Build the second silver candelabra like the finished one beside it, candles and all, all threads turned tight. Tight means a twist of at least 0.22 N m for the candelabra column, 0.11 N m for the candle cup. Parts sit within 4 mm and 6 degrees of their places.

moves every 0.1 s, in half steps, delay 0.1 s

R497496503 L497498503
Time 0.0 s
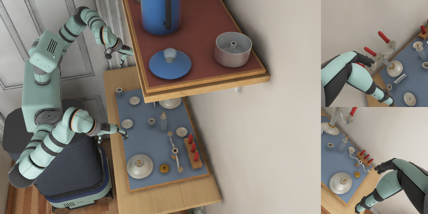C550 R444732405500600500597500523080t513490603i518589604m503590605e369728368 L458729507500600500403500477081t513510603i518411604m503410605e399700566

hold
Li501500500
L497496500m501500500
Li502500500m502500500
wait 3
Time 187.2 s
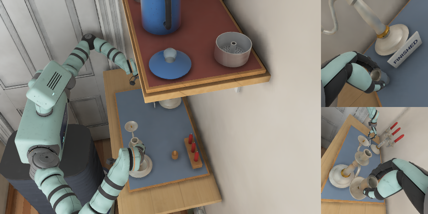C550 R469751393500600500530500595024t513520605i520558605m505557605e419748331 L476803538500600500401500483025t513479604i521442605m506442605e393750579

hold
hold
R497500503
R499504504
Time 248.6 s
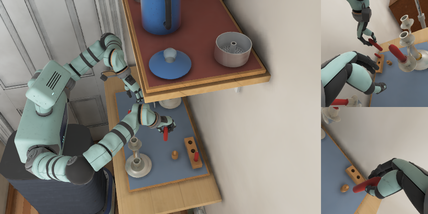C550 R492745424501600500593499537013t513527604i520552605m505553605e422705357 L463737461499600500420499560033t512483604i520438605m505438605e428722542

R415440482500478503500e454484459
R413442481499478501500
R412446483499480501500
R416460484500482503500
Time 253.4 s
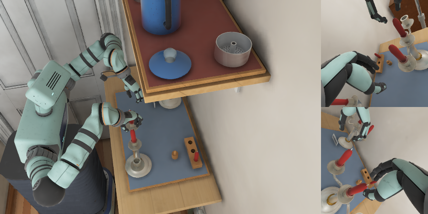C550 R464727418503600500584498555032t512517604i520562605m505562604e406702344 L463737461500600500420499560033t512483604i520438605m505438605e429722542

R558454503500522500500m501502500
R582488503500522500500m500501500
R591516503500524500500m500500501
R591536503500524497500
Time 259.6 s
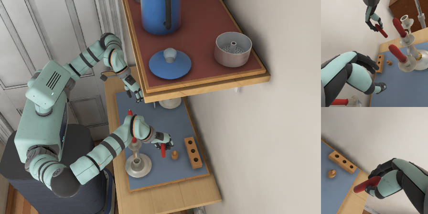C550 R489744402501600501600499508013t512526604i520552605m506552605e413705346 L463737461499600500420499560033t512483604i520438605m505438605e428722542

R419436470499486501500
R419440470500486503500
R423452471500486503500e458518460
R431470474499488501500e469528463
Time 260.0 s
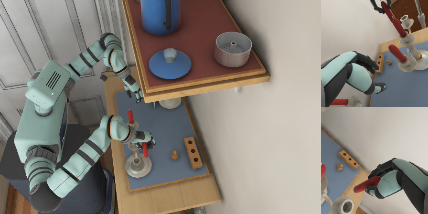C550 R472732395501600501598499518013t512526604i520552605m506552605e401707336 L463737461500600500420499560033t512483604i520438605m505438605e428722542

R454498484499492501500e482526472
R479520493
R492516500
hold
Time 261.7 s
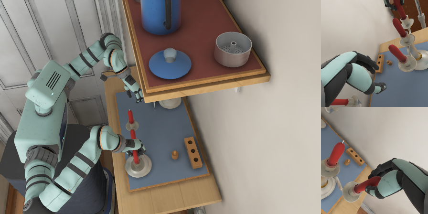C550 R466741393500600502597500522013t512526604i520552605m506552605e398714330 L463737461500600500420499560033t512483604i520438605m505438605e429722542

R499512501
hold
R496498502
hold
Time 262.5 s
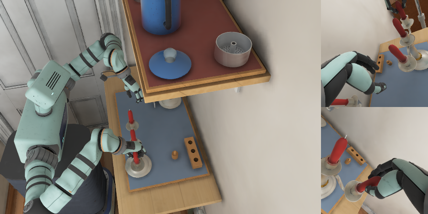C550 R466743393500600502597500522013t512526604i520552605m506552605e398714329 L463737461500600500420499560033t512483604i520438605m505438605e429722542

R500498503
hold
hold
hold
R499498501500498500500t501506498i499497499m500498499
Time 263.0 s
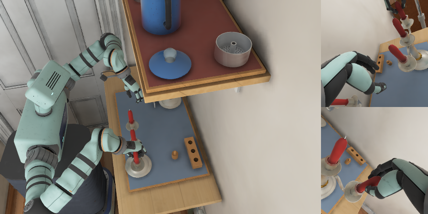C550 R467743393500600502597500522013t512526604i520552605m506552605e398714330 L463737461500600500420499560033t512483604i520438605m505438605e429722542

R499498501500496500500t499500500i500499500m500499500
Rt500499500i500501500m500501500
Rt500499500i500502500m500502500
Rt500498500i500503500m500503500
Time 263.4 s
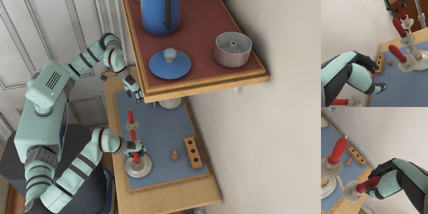C550 R467743393500600502597500524016t512524604i521553605m506553605e398715329 L463737461499600500420499560033t512483604i520438605m505438605e429722542

R496496502t500498500i500503500m500503500
R496478502t500493500i500507500m500508500
R496458502
R497448503499498499500i500505500
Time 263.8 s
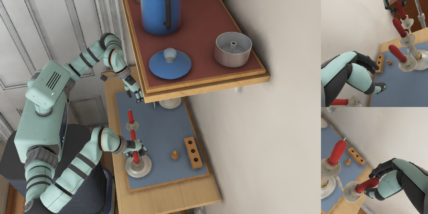C550 R467739393500600503597500524028t512519604i520560605m506560605e398713330 L463737461499600500420499560033t512483604i520438605m505438605e428722542

R500440500499494499500
R505432489500492500500
R513428474500490500500t501497500i499503500m500503500
R526438455499486499500t501492500i499508500m500508500
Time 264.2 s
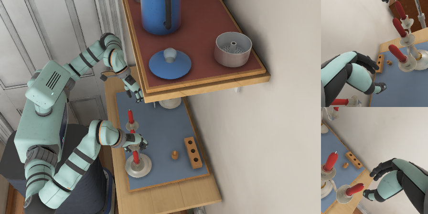C550 R469725390500600502595500530033t512517604i520562605m506562605e399710333 L463737461500600500420499560033t512483604i520438605m505438605e429722542

R537452438497486500500t500486500i500513500m500513500
R542466427497488500500i500511500e512498508
R545476424499486499500
R543482425499486499500
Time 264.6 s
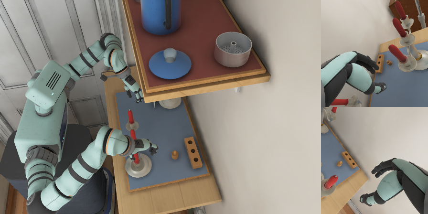C550 R478717375499600502591500540058t512504604i520575605m506574605e402710334 L463737461499600500420499560033t512483604i520438605m505438605e429722542

R541490431497488497500
R530500448497492497500
R519504466499494499500
R508502486
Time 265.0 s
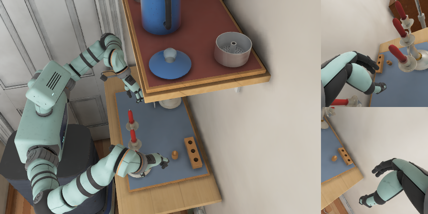C550 R486717362500600501588500547059t512503604i520575605m506575605e406712335 L463737461500600500420499560033t512483604i520438605m505438605e429722542

hold
hold
R497496503
hold
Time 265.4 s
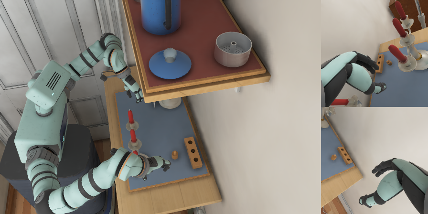C550 R486718362500600501588500547059t512503604i520575605m506575605e406712335 L463737461500600500420499560033t512483604i520438605m505438605e429722542

hold
hold
hold
hold
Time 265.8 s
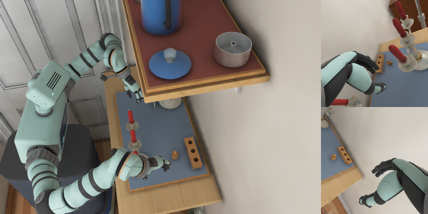C550 R486718362500600501588500547059t512503604i520575605m506575605e406712335 L463737461499600500420499560033t512483604i520438605m505438605e429722542

hold
hold
hold
hold
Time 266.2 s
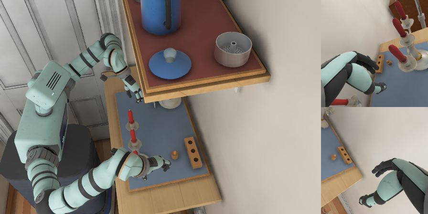C550 R486718362500600501588500547059t512503604i520575605m506575605e406712335 L463737461499600500420499560033t512483604i520438605m505438605e429722542

done
